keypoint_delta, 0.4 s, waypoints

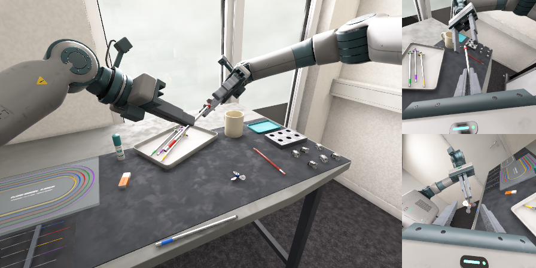R 22 188 548, -53 17 -83, -46 77 45, 71. L -39 199 457, 67 58 46, 73 -40 -56, 7. Camera 409, -1 46 89, 100 3 0

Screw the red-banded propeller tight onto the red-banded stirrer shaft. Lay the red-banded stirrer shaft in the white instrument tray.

R521492534513513493488487504 L486527517478512517486502509
